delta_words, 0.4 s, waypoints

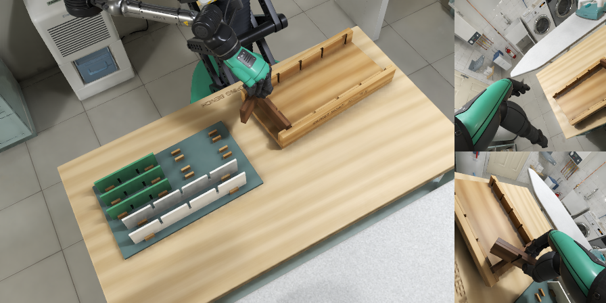R -10 910 707, -1 100 -1, 88 0 -47, 10, tips 15 33 124, 24 57 126, 6 58 125, -10 41 57, -22 41 51. L 273 653 953, 0 100 0, -50 0 87, 96, tips 15 12 123, 21 -106 124, 4 -106 125, -13 -107 122, -28 -104 102. Camera 1038, -8 86 50, 100 9 0

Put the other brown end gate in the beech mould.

R right 82 away 44 ccw 16 tipright 1 close 10t501512496i499493498m500495498r500500500l500501500 L right 0 tipaway 0
